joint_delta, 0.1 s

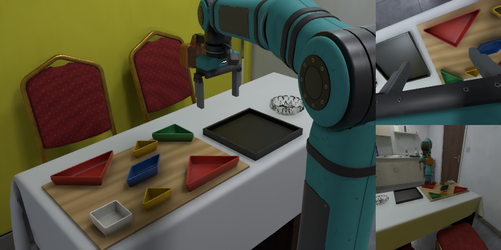R joints 21 -6 104 0 82 -21, 563 -188 232, 0 0 -100, 0 100 0, 110. Camera -222 442 672, 74 -50 -46, -57 -82 -4

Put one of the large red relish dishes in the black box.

R500500500500500500492
